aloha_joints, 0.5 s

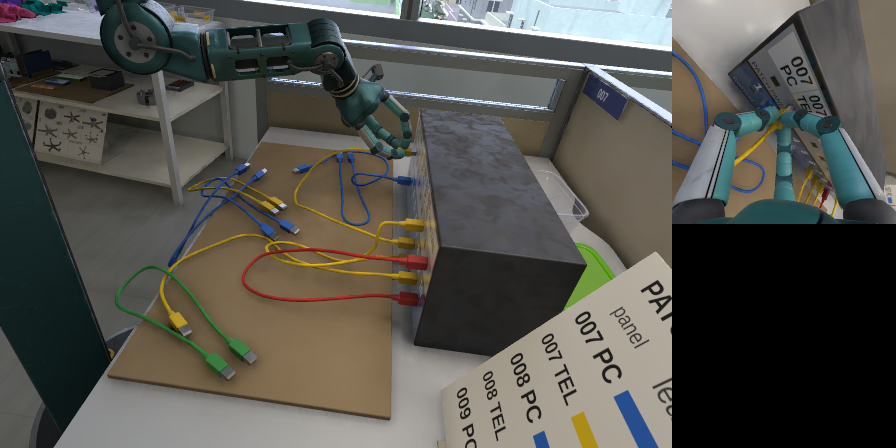R joints 24 -1 97 27 -62 58, 503 -176 121, 57 -52 -64, -35 -86 38, 9, tips 0 -16 152, 4 2 149, -15 9 152. Torso joints 762. Base. Camera -54 -687 442, 52 64 -57, 81 -59 7
[0.414, -0.020, 1.691, 0.478, -1.089, 1.008, 0.06, 0.000, -0.016, 0.152, 0.004, 0.002, 0.149, -0.015, 0.009, 0.152, 0.762, 0.000, 0.000, 0.000]

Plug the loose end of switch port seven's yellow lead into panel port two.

[0.381, -0.084, 1.690, 0.464, -0.955, 0.975, 0.08, 0.000, -0.017, 0.151, 0.006, 0.004, 0.148, -0.015, 0.008, 0.151, 0.762, 0.000, 0.000, 0.000]
